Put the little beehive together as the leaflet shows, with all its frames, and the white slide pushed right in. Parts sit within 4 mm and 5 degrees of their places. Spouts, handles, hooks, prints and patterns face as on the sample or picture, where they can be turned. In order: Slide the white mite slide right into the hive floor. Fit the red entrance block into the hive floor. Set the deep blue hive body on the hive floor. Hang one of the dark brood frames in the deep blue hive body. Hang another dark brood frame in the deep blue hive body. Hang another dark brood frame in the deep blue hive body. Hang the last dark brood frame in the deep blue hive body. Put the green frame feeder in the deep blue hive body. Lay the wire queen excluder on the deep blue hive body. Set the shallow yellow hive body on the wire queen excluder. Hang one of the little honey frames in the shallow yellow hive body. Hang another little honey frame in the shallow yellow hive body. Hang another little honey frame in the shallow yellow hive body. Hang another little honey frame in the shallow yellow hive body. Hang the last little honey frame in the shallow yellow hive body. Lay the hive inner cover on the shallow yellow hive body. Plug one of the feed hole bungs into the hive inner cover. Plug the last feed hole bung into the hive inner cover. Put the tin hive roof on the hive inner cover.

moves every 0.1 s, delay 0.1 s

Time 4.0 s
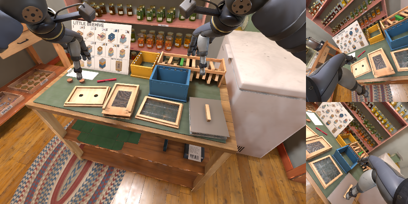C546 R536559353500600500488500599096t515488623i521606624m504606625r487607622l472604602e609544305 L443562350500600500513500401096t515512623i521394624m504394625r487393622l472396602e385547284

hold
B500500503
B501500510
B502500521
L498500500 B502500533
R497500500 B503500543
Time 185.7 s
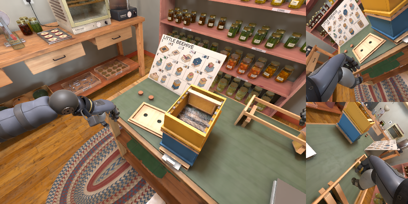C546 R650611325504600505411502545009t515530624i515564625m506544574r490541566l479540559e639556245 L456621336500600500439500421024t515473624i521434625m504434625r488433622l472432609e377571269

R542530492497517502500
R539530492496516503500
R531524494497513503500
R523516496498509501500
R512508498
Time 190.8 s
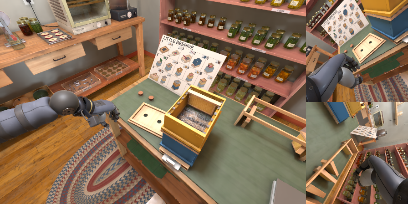C546 R663589319530588537422500563000t515540624i517551626m506544569r490541561l478540555e636554219 L456622336500600500439500421024t515473624i521434625m504434625r488433622l472432609e377572269

R458474500500485500500
R453482500500483500500t500504499
R450488500500482501500
R450492500500482501500
R450494501500482500500
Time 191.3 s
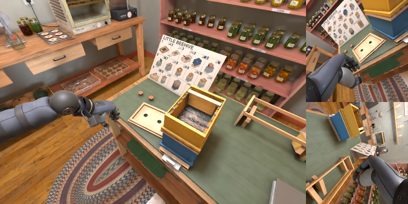C546 R641578319519588544408500540000t515539624i517551625m506544569r490541561l478540555e636553219 L456622336500600500439500421024t515473624i521434625m504434625r488433622l472432609e377572269

R449494501500482500500t501504499i501497499
R449494500500482501500
R449494500500482501500i500498499e504502517
R450494501500482500500e504503521
R450494501500482500500t500504499i499500500m500500501r500500501l501500501
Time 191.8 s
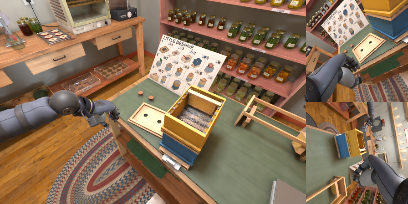C546 R612574319504588548400501507000t515539624i518549625m506544569r490541561l478540555e638553224 L456622337500600500439500421024t515473624i521434625m504434625r488433622l472432609e377571269

R450494501500482501500i500501500r500499501
R449494501499481501500m500500502r500499502l500500502
R449494501500481500500t500505498i501498499m500500501r499500500l500500501
R450494501500482500500t500503499i500501500
R450494501500482501500i500501500r500500501
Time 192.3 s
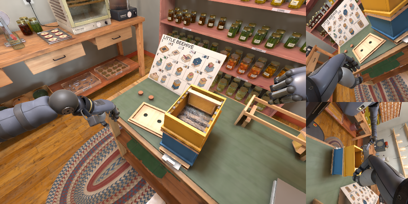C546 R581570319486588545405501468000t515538624i518549625m506544570r490541562l479540557e639552243 L456621336500600500439500421024t515473624i521434625m504434625r488433622l472432609e377571269

R449493501500482501500t500504499i500501500r500500501
R449493501500482500500
R450494501500482500500
R450495502500482501500e485492548
R450498502500483501500e482492548
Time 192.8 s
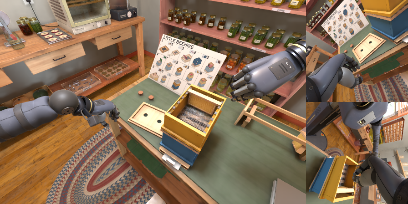C546 R553567319471588537422501438000t514538624i518549625m506544570r490541563l479540557e634549270 L456621336500600500439500421024t515473624i521434625m504434625r488433622l472432609e377571269

R453508501501484500500
R458521501500485500500t500504498
R472533501500490501500
R485540501500495501500
R495535499r500500499
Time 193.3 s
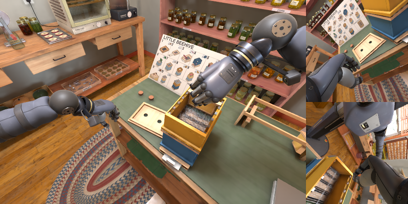C546 R531578320463588529439500420000t514538624i518549625m506544570r490541563l479540557e626552287 L456621336500600500439500421024t515473624i521434625m504434625r488433622l472432609e377571269

R500525498t500505499m500500499l500500499
R501513499501500500500r500500498
R500504500m500500498
hold
Rt500504498
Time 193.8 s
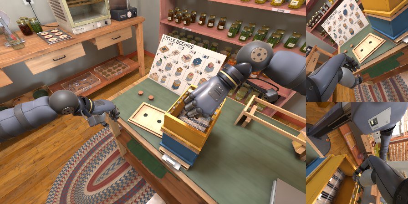C546 R530587319462588529440501420000t514538624i518549625m506544569r490541561l478540556e626554286 L456621336500600500439500421024t515473624i521434625m504434625r488433622l472432609e377571269

hold
Rm500500501
R504498500499501500500t500503499i500502500
R514496501499505499500t500497500i499508502m500500502r500500502l501500501
R526493501498510498500t500489500i498518502m500500504r500500503l501499502e514493478
R537490500497514497500t500486500i498519502m500500505r500501503l501499503
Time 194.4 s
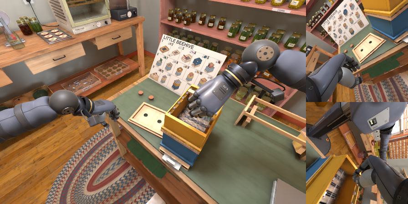C546 R537585320466589530434500425000t514534624i517556627m506544571r490541563l479539557e629553281 L456622336500600500439500421024t515473624i521434625m504434625r488433622l472432609e377571269

R544488500497516497500t500489500i498517500r500500502l500500502
R546489501496517497500t500496501i499506499r500500502l500500502
R546493502496517497500
R546497503496517497500t501501500r500499501
R546502503495517497500t501501500
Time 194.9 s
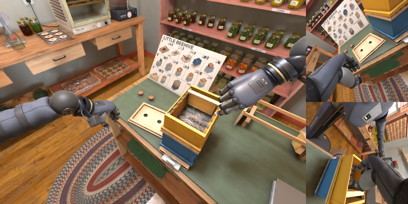C546 R562581321481593533414500449016t514525624i515569626m506544574r490541566l479539560e637552260 L456622336500600500439500421024t515473624i521434625m504434625r488433622l472432609e377572269

R546507502495517497500
R546511502495517497500t500501500
R546514503495517498500e504502474
R546517503495517499500e503503476
R547517503495517499500t500501500e501501479
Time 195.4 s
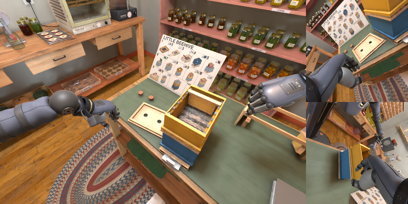C546 R588587323494596527402500479015t515526624i515569626m506544574r490540566l479539560e639551245 L456621336500600500439500421024t515473624i521434625m504434625r488433622l472432609e377571269

R547518503495517499500e500498482
R546518502495517499500e500498485
R546518503495517499500e500500488
R546518503495517500500
R547519503495517500500
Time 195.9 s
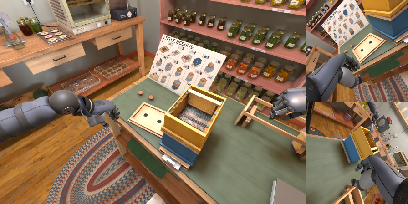C546 R614597324502598518401499512014t515527624i515569626m506544574r490540566l479539560e639551238 L456621336500600500439500421024t515473624i521434625m504434625r488433622l472432609e377571269

R547520503496517500500
R546522503496517501500
R545524502495517501500
R545525503496516501500
R544527503496516501500
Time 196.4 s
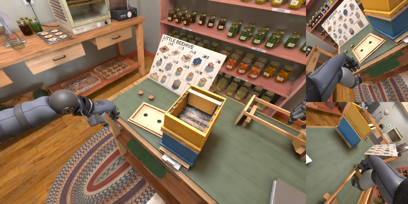C546 R640610325504600508410500543014t515527624i515569626m506544574r490540566l479539560e639551240 L456621336500600500439500421024t515473624i521434625m504434625r488433622l472432609e377571269

R543528503496516502500
R542529503497515502500
R539526502497514501500
R530520501498511501500
R519512501499507501500
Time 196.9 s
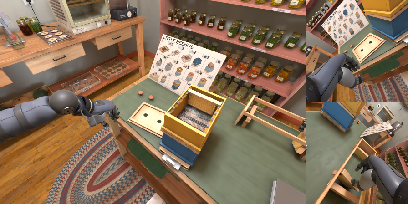C546 R661624326501600501424500565014t515527624i515569626m506544574r490540566l479539560e639553252 L456621336500600500439500421024t515473624i521434625m504434625r488433622l472432609e376571269

R509505501
R502501500500501499500
hold
hold
R499504500
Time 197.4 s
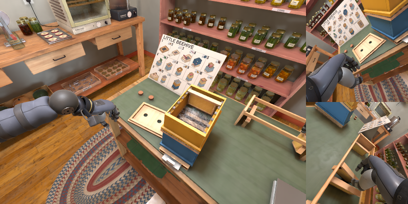C546 R664626327501600501426500568014t515527624i515569626m506544574r490540566l479539560e639554253 L456621336500600500439500421024t515473624i521434625m504434625r488433622l472432609e377571269

R499509500
R499510500499500500500
R499509500
R500505499
hold
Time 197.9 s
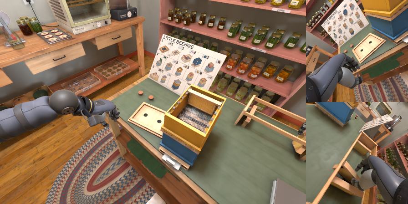C546 R663630327501600500426501568014t515527624i515569626m506544574r490540566l479539560e638555255 L456621336500600500439500421024t515473624i521434625m504434625r488433622l472432609e377571269

hold
R500500500
Rt500503500i500495500
Rt500504500
Rt500504500i500494500
Rt500504500i500494500
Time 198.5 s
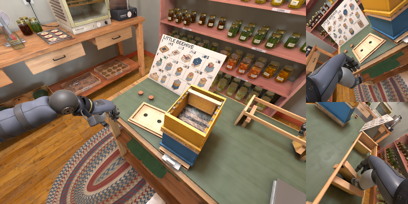C546 R663630327501600500426501568009t515530624i516565626m506544574r490540566l479539560e638555255 L456621336500600500439500421024t515473624i521434625m504434625r488433622l472432609e377571269

Rt500503500i500494500
Rt500501500i500497499
Rt500503499i501494498m500500499
Rt501508498i502491497m500500497r500501498l500501498
Rt501512496i502488496r500500497l501500497
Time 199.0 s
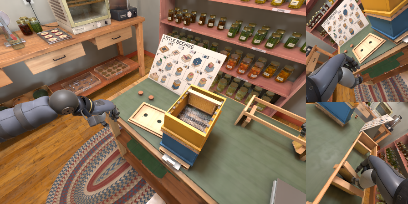C546 R663630327501600500426501568006t515531624i516560626m506544574r490540566l479539560e638555255 L456621336500600500439500421024t515473624i521434625m504434625r488433622l472432609e377571269

Rm500500497r500500497l501501497
R499499500t501512497i502488496m500500497r500500497l501501497
R499495499502500498500m500500497r500500497
R499490498505500496500i502487496m500500497r500500497l500500498
R497489496507500494500m500500497r500500497l500500498
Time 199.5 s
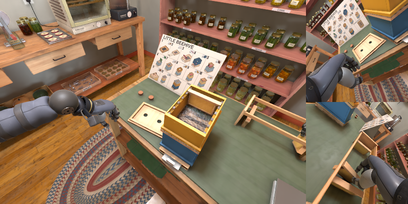C546 R663629326503600502426501568005t515532624i516560626m507544569r490540561l479540555e639553251 L456621336500600500439500421024t515473624i521434625m504434625r488433622l472432609e376571269

R496489496509500492500
R497491497511500490500m500500497r500501497l500501498e501495469 Le500499500
R498493498511500490500e500497470
R497493498510500491500m500500497l500501498
R497493497510500491500
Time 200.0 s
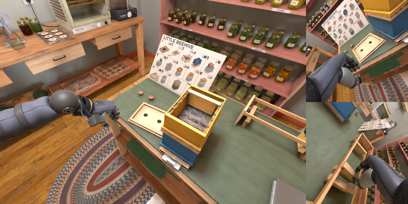C546 R662624326519596520427500568005t515532624i516559626m507544565r490541557l478541552e639551235 L456622337500600500439500421024t515473624i521434625m504434625r488433622l472432609e377571269

R497493497510499491500t502512496m500501498r499501499l500501499
R498493497510499491500
R499490499
R500486500502500499500
R501479500
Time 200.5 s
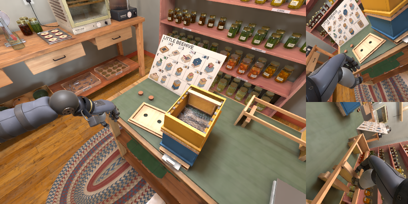C546 R662620325532588534426500567005t515532624i516559626m507545563r490542556l478542551e638550227 L456622337500600500439500421024t515473624i521434625m504434625r488433622l472432609e377571269

R500470500
R498458500
R496449499500499500500
R488447499500496500500
R480450499500492500500
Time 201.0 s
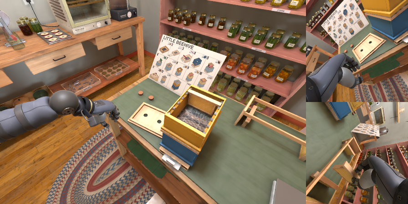C546 R661598325531588535425500566005t515532624i516559626m507545563r490542556l478542551e637545222 L456622336500600500439500421024t515473624i521434625m504434625r488433622l472432609e377571269

R470457499500489500500
R461465498500486500500
R454476498500483500500
R451484498500481500500
R449490498500480500500
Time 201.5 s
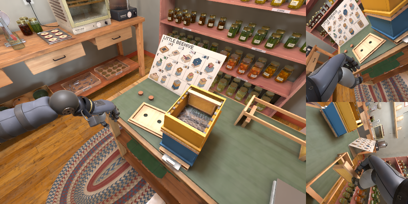C546 R640579324522588542411501545005t515532624i516559626m507545563r490542556l478542551e636544220 L456622337500600500439500421024t515473624i521434625m504434625r488433622l472432609e377571269

R449493498500481501500
R449493498500481501500
R449493498500481501500
R450494498500481500500
R450494498500481500500
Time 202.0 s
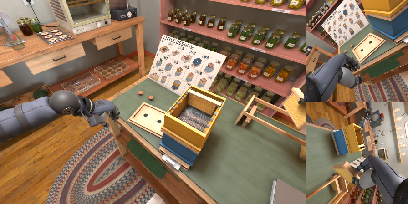C546 R612575323505588547401500510005t515532624i516559626m507545563r490542556l478542551e638546226 L456622336500600500439500421024t515473624i521434625m504434625r488433622l472432609e377571269

R450493498500481501500
R449493498500481501500
R449493499500481500500
R450494499500481500500
R450494499500481501500
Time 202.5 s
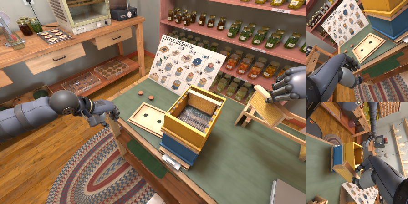C546 R583571322489588546403501474005t515532624i516559626m507545563r490542556l478542551e639548242 L456622337500600500439500421024t515473624i521434625m504434625r488433622l472432609e377571269

R449493499500481501500
R449493499500481500500
R449494499500481500500
R449494499500481501500
R450496499500481501500
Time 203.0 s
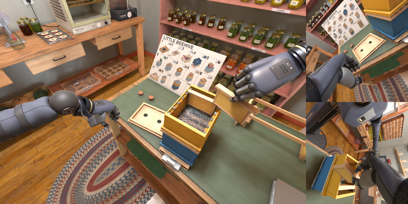C546 R554568320473588539419501441005t515532624i516559626m507545563r490542556l478542551e634553270 L456622336500600500439500421024t515473624i521434625m504434625r488433622l472432609e377571269

R451505499500482501500
R455517499500483500500
R468531499500488500500e484510525
R482541499500493501500e496511506
R494538499t502512497i501488496r500501500
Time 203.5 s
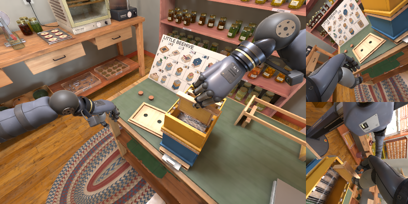C546 R532577319463588529439500420005t515532624i516559626m507545563r490542556l478542551e625559288 L456622336500600500439500421024t515473624i521434625m504434625r488433622l472432609e377572269

R500527499
R501514500501500500500
hold
hold
hold
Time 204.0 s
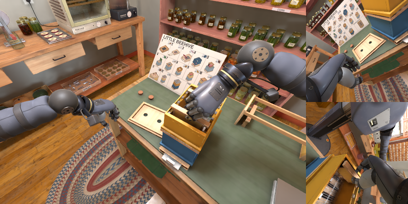C546 R531586319462588529441500419005t516532624i516559626m507545562r490543556l478542551e625560287 L456621336500600500439500421024t515473624i521434625m504434625r488433622l472432609e377571269

R499503499500499500500
R498506499501498499500
R499505498
R501502498
R501502499499500499500
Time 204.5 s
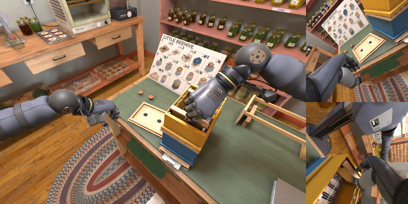C546 R530588319462588529442502418005t516532624i516559626m507545562r490543556l478542551e625561287 L456621336500600500439500421024t515473624i521434625m504434625r488433622l472432609e377571269

R500504500498500498500
hold
R499500500
R499499500
hold
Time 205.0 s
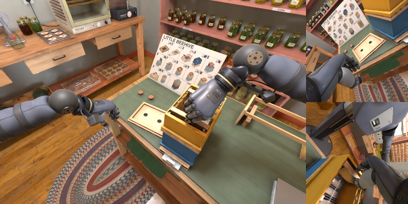C546 R530589319464589527442501418005t516532624i516559626m507545562r490543556l478542551e624561288 L456621336500600500439500421024t515473624i521434625m504434625r488433622l472432609e377571269

hold
R501501501497500502500
R501502501494500505500
R502503502493500506500
R502503502494500505500
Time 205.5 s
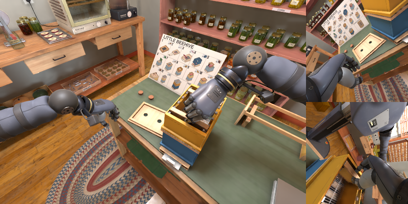C546 R530590319459589522442494419005t516532624i516559626m507545562r490543556l478542551e624562288 L456621336500600500439500421024t515473624i521434625m504434625r488433622l472432609e377571269

R501502501496500503500
R500500500499500501500
hold
hold
R501500500497498502500t500506498i501494498
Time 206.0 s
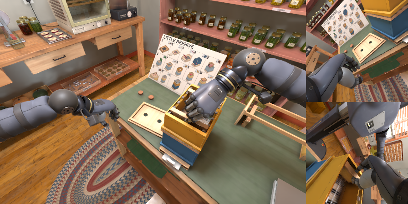C546 R531590319456588518443488419005t516532624i516559626m507545562r490543556l478542551e625564287 L456621336500600500439500421024t515473624i521434625m504434625r488433622l472432609e377571269

R501499500494496504500t500499500i500499500
R500499501496497504500t500498500i500501500
Rt500498500i500503500
Rt500498500
R500500499
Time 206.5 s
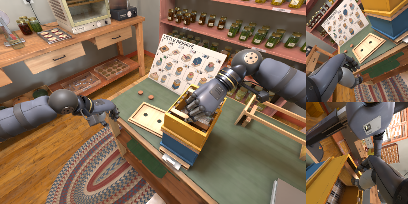C546 R531590319451587512447481418010t516529624i516562626m507545562r490543556l478542551e624565288 L456621336500600500439500421024t515473624i521434625m504434625r488433622l472432609e377571269

Ri499503500m500500501r500500501l500500501
Rt500501500
hold
R500501499
hold
hold
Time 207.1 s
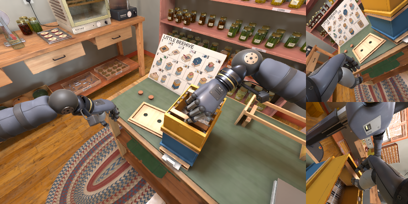C546 R531590319452587512446481418011t516529624i515564626m507545563r490542557l478542552e624565287 L456621336500600500439500421024t515473624i521434625m504434625r488433622l472432609e377571269

hold
R506490499502504497500t500498500i500504500m500500502r500500502l500500501
R515481498505509494500i500504499m500497505r500497504l501497503
R531480498504514495500t499498500i500502500m500499504r500497504l501498503
R545484497501517496500i500499500m500499506r500498504l501497504
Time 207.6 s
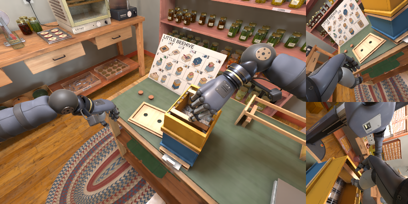C546 R536585319458588520438488422013t516528624i515568625m507543567r490541560l478540554e627562284 L456621336500600500439500421024t515473624i521434625m504434625r488433622l472432609e377571269

R552487498499518497500i500499500m500500505e523478450
R553489499498518498500m499500505r500500502l501499503
R552493499498519498500r500500502
R552498499498519497500r500500502
R552503500498519497500m500500501l500501501
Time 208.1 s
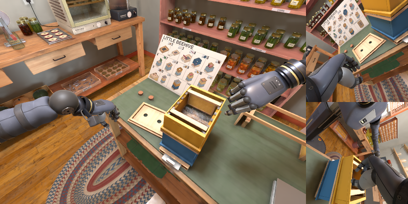C546 R567581319473591531413490452013t515527624i515567625m506543573r490539565l479538558e639550252 L456621336500600500439500421024t515473624i521434625m504434625r488433622l472432609e377571269

R552508500498518497500r500501501
R552512499498518497500r500501501l500501501
R552514500498518498500l500500501
R551515500498518498500
R551515500498519498500
